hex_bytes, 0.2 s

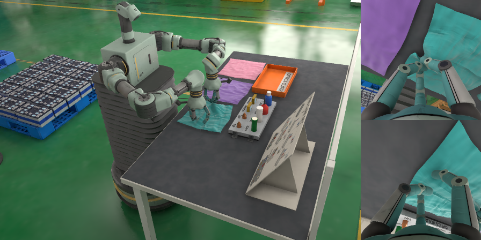R 1 952 1314, -3 100 -6, 47 7 88, 43, tips 0 19 125, 30 17 147, -31 18 147. L 101 951 1499, 4 100 6, 53 3 -85, 5, tips 0 7 146, -12 4 137, -10 -8 146. Base. Camera 990, -5 58 81, 100 9 0

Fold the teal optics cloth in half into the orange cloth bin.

804803811800800800A058008107E881E8128057EC8058057F9807803800800800FFF800800800800800800800800800800800800
